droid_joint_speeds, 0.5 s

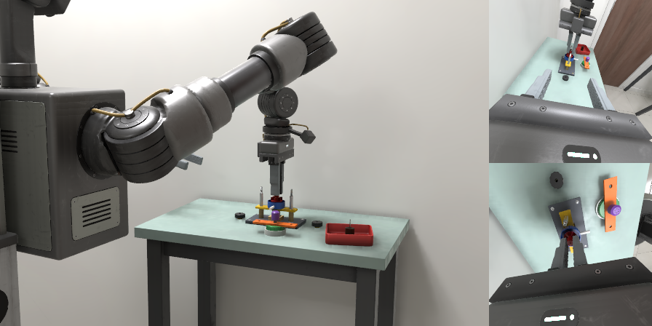R joints 121 27 -124 92 -71 27 56, 567 -265 82, 0 0 -100, -100 -9 0, 11. L joints 105 29 -124 107 15 9 -88, 541 -36 132, 11 -96 -26, -99 -11 0, 70. Torso joints 561. Base. Camera -719 -887 379, 86 48 -16, 48 -87 1

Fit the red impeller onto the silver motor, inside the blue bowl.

[-0.03, 0.00, 0.00, 0.01, 0.02, -0.03, 0.01, 1.00, 0.00, 0.00, 0.00, 0.00, 0.00, 0.00, 0.00, 0.37, 0.000, 0.000, 0.000, 0.000]
